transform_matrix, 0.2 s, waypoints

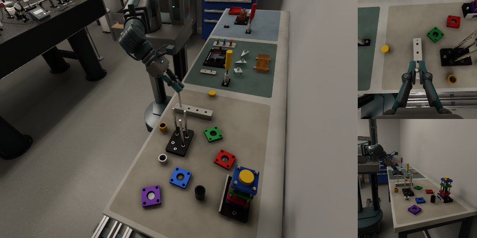R 511 385 134, 0 67 -74, 100 0 0, 6. Camera 1010 624 572, -59 -30 -75, -37 93 -8
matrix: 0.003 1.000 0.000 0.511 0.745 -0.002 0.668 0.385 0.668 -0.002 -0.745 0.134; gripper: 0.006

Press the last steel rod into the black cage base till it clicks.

matrix: 0.003 1.000 0.000 0.517 0.745 -0.002 0.667 0.384 0.667 -0.001 -0.745 0.167; gripper: 0.000
